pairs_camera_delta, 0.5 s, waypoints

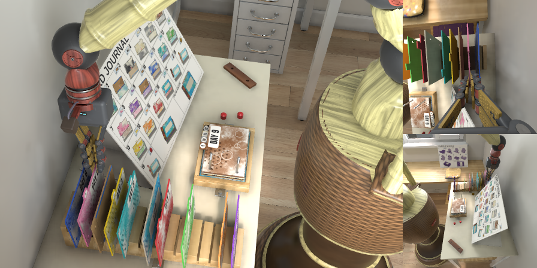R -216 61 1117, 0 77 64, -99 -9 11, 2. Camera 1876, 5 -64 -77

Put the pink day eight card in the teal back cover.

position x=+28 y=-96 z=-55 rotation rx=+0.3 ry=-1.5 rz=+1.3 grip=-2
